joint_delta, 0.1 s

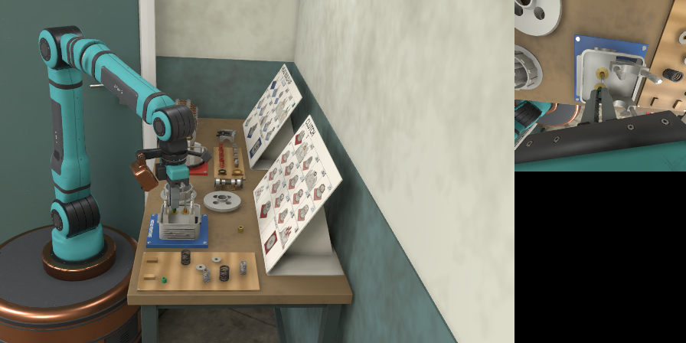R joints 57 -2 105 0 77 110, 366 -479 79, 0 0 -100, 21 -98 0, 7. Camera 265 -1710 776, 23 87 -44, 97 -22 7

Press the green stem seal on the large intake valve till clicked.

R499502507500491501502
